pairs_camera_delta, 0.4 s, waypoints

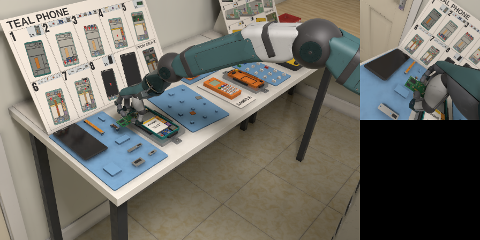R -151 2 1100, -18 87 46, -73 -43 52, 17, tips 17 24 107, 17 68 108, 6 45 63. Base. Camera 1507, 7 -81 -58

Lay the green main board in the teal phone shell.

position x=+0 y=+0 z=+0 rotation rx=+0.0 ry=+0.1 rz=+0.1 grip=-15 thumb thumb_x=+0 thumb_y=+5 thumb_z=-2 index index_x=+1 index_y=-6 index_z=-2 middle middle_x=+0 middle_y=+0 middle_z=+0 | base forward=-89 left=-1 turn_left=+1.1
